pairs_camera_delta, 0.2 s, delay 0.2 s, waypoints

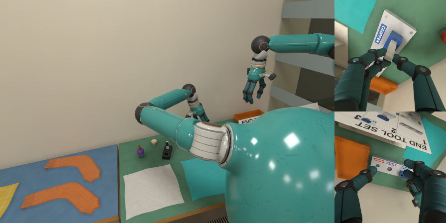R 400 -63 910, 9 88 46, -82 33 -47, 52, tips 0 -35 145, 12 35 147, -12 34 146. L 204 83 1118, 40 81 42, -58 -13 80, 4, tips 0 11 145, 12 -15 147, -12 -5 146. Base. Camera 1535, -10 -88 -46

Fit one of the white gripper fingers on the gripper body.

R: position x=+0 y=+0 z=+0 rotation rx=+0.1 ry=-0.3 rz=-0.4 grip=+1 thumb thumb_x=+0 thumb_y=+0 thumb_z=+0 index index_x=+0 index_y=+0 index_z=+0 middle middle_x=+0 middle_y=-1 middle_z=+0 | L: position x=+1 y=+11 z=+6 rotation rx=+0.5 ry=-0.2 rz=+0.2 grip=-4 thumb thumb_x=+0 thumb_y=-11 thumb_z=-5 index index_x=+0 index_y=+16 index_z=-7 middle middle_x=+0 middle_y=+3 middle_z=-1 | base forward=+0 left=+1 turn_left=+0.0
